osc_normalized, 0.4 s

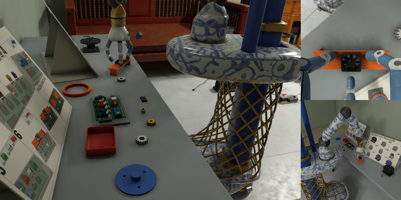R 428 -14 48, -1 0 -100, 75 66 -1, 64, tips 0 -40 146, 34 20 146, -35 20 146. Base. Camera 290 1082 427, 0 -89 -46, -100 -1 3

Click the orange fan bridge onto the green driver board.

[0.000, 0.000, 0.000, 0.000, 0.000, 0.000, 0.29, 0.000, 0.048, 0.000, -0.034, -0.021, -0.002, 0.040, -0.021, 0.001, 0.000, 0.000, 0.000]
